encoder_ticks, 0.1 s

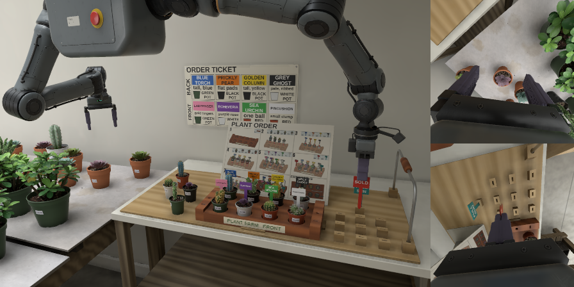R joints 50 76 -90 65 -50 7 -18, 333 -664 177, 1 0 -100, -99 -17 0, 1. L joints -35 6 9 138 37 -107 16, 214 346 272, 0 0 -100, -82 58 0, 94. Torso joints 710. Base. Camera -712 -786 567, 82 51 -27, 52 -85 -3
2612,2912,1022,2784,1482,2130,1838,1,1651,2119,2149,3619,2464,826,2226,94,710,0,0,2048

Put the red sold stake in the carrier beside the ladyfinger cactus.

2569,3010,1025,2933,1525,2103,1880,0,1651,2120,2149,3620,2463,826,2227,94,710,0,0,2048
